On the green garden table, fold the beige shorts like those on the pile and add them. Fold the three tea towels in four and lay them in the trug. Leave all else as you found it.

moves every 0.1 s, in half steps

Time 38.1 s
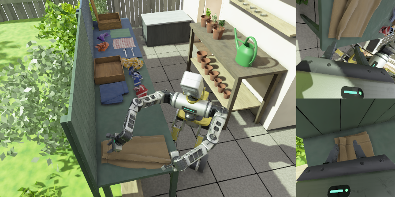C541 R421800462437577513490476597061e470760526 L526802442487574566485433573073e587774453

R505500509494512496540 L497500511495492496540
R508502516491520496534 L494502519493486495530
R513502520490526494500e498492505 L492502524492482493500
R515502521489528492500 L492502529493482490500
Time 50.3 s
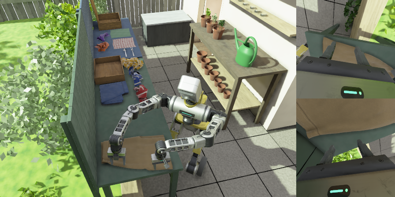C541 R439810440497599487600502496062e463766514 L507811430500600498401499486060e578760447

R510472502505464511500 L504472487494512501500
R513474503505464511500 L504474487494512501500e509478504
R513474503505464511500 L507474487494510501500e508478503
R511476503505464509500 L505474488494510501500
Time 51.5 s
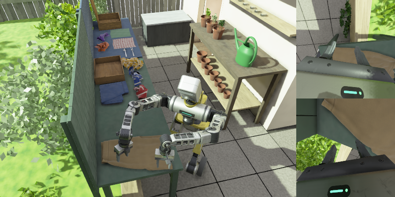C541 R448795440483598490569519570061e465757515 L512795422495599484401497512060e584752447

R517484498505464511500e505482502 L511484486494510501500
R519484497505464509500 L511484486494512501500
R521484496505466509500 L511486486495512503500
R521486496505466511500 L511486486493510504500
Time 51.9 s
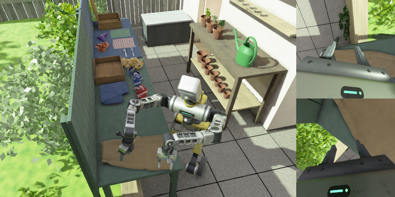C541 R451792439479597488546521586061e466754516 L514792419492598481402496521060e588750446

R521488493505464511500 L512486485492510502500
R521488493505464511500 L513486486494512501500
R521488493505464509500 L515488486494510501500
R524488494505464509500 L514490484494510501500
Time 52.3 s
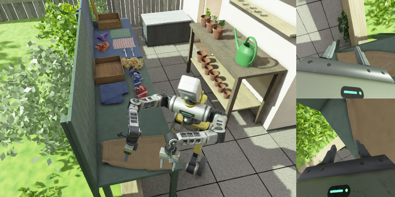C541 R456789438474596486519520596061e467753516 L517789415489597476404496528060e592749444

R524490494505464509500 L514490484494512501500
R525492492505464511500 L515492486494512501500
R525492492505464511500 L517492485494510501500
R528492493505464511500 L516492483494510501500e526492498
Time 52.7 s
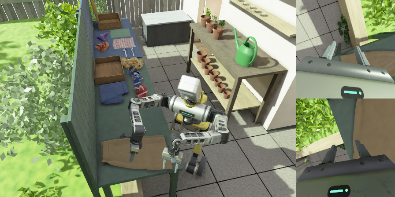C541 R462787436472594482491516598061e467751516 L520787412486595473407497537060e597749443

R526494493505466509500 L518492482494510501500
R527496491505466509500 L518494482494512501500
R529496490505464509500 L518496482494512501500
R531494491504464512500 L519496484494510501500
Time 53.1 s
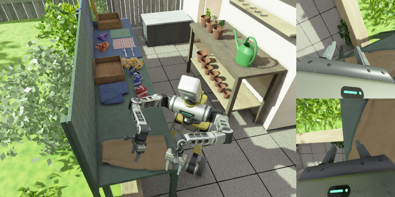C541 R467786435470593478465511593061e468750516 L524786408483594469410498545060e602748442

R531494491504464512500 L519496484492510502500
R531496491505464509500 L519496481492512502500
R533498490505464509500 L519496481494512501500
R531500491505466509500 L520498483494510501500
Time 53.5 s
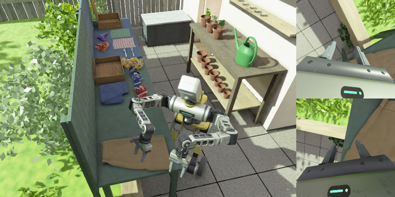C541 R474785433470591472440505580061e469750515 L528785404479592466415500552060e608748441

R527500491505472509500 L517498485496508502500
R519500493503480505500 L512500489498506501500
R510500497501490502500 L506500495
hold
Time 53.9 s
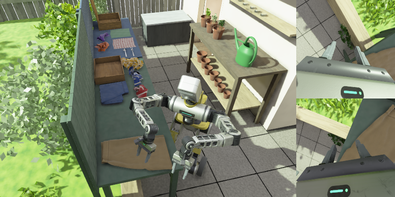C541 R479785431470590469428500570061e470749514 L531785402477591465417500556060e612749440

R500500500500500500500
hold
hold
B500500494
B500500483
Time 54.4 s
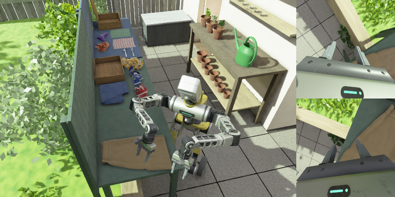C541 R478785432470590470429500570061e470749515 L530785402476591465418500557060e611749440

B500500471
R496500502 L498500501 B500500460
L498500501 B500500450
L496500502 B500500441
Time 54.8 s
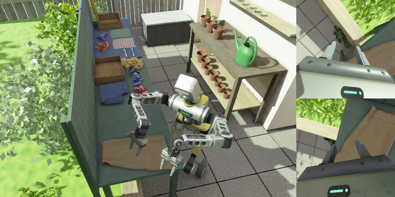C541 R463785446466590474439500579061e467749527 L511785409472591469426500567060e599749436

L496500502498502501500 B500500433
R499500503 B500500427
L500500500500500500500 B500500424
B500500422
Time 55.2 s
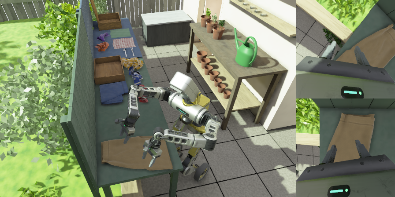C541 R444785473461590482458500591061e466749551 L483785427466591475443500582060e575749433

B500500422
B500500424
B500500428
B500500434
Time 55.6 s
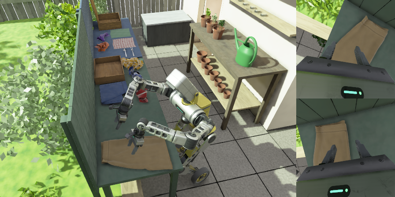C541 R431785504458590491479500598061e470749575 L459785450461591484462500593060e550749436

B500500441
B500500450
R499500498 B500500460
R501500497 L501500497 B500500471
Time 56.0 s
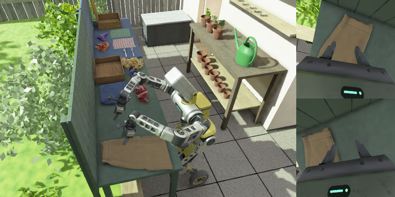C541 R427785524458590497493500600061e476749591 L446785468459591489476501597060e533749441

R501500497 B500500483
R501500497 L503500496
hold
R501500497
